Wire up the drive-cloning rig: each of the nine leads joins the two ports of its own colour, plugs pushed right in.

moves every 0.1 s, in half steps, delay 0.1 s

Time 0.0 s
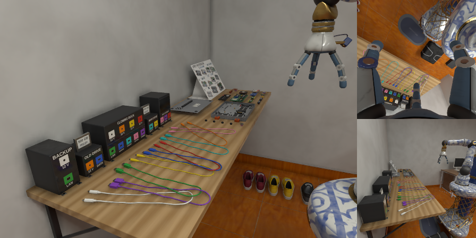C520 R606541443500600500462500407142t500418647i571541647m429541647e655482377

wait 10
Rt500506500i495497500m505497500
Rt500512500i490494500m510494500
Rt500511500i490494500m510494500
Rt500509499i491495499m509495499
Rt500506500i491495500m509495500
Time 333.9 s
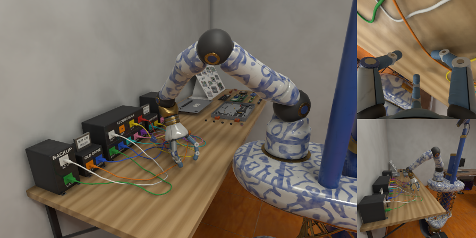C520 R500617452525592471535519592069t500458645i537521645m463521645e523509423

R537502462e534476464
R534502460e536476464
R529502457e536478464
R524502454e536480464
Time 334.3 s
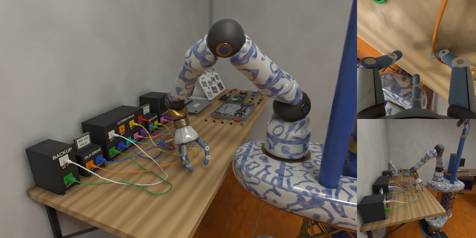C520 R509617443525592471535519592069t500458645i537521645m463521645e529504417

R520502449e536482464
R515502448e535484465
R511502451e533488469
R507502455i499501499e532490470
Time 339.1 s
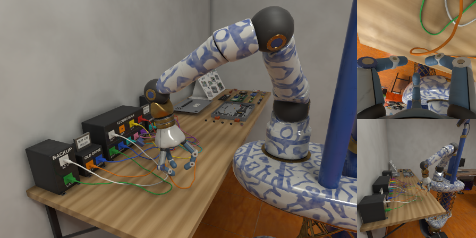C520 R494600411519598493558495581037t500472634i523513633m477513633e550500395

R513506559527524505500t500505499i496498500m504498500
R514512562526524507500t500507500i497499500m503498500
R516516566526524507500t500505500e516526458
R518522567525524508500t500504500i498499500e513532456
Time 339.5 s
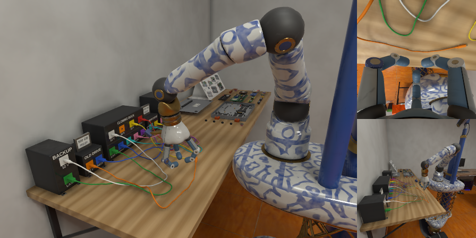C520 R497601424515598510572483567025t500477633i516510632m484510633e553501391

R519526568527522509500t500504500
R523530570526522511500t500501499i498498499m503499499
R523532570526522511500t500501500i500499500m501500500
R520530566523520512500t500501499i498499499m502499499
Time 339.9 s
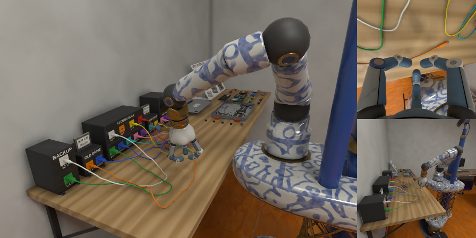C520 R502605440510596526584478549018t500481633i514508632m486508632e553507385

R517528560522518511500t500502500i501501500m499500500
R514522546516514508500
R508516529510508506500
R503510514505504503500
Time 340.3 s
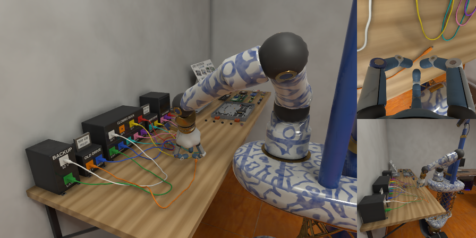C520 R506610452508592539592478533017t500483632i514508632m486508632e551514381

hold
R498502503
hold
hold
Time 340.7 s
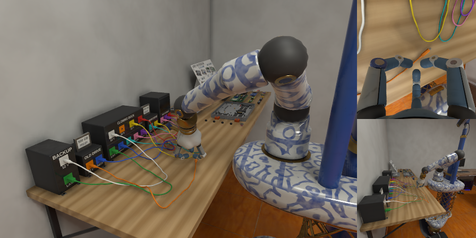C520 R506611454507591541593479531018t500483632i515509632m486508632e550515380

hold
R507514511500498500500
R513528522500496500500
R516534531500494500500
R520536533500492500500
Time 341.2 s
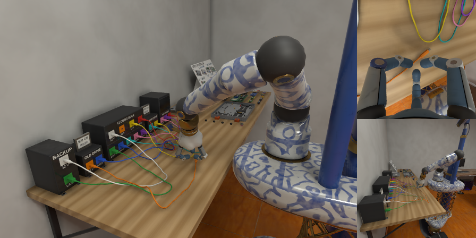C520 R508614456506591542592479532018t500483632i515509632m486508632e549515381

R517530527
R510522518499496502500
R505512510
hold
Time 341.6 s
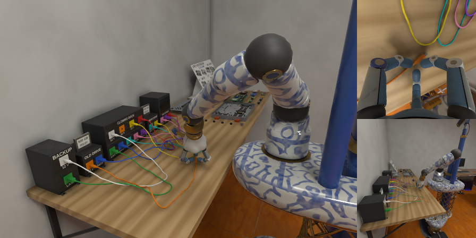C520 R511620461504591542591479536018t500483632i515509632m486508632e545513385

hold
R498504503
hold
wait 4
R500506504
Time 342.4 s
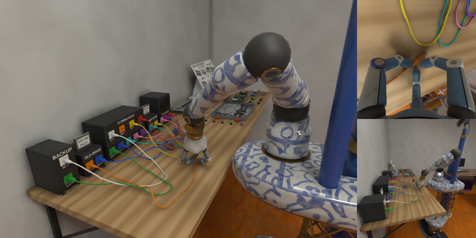C520 R511620462504591542591479536018t500483632i515509632m486508632e544513386

hold
hold
hold
R499508506498502499500
R499512509497502498500
